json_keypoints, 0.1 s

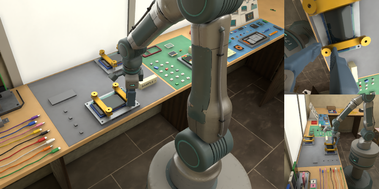R 370 -174 57, 3 -5 -100, 56 -83 6, 31. Base. Camera 22 474 760, 30 -67 -68, -88 -47 6
{"arm": {"points": [366.8, -168.1, 176.6, 355.9, -153.3, 55.3, 384.6, -195.7, 58.4]}, "base": [0.0, 0.0, 0.000]}

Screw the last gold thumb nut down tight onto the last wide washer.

{"arm": {"points": [368.6, -166.4, 177.5, 352.5, -158.0, 56.1, 398.3, -180.8, 59.3]}}
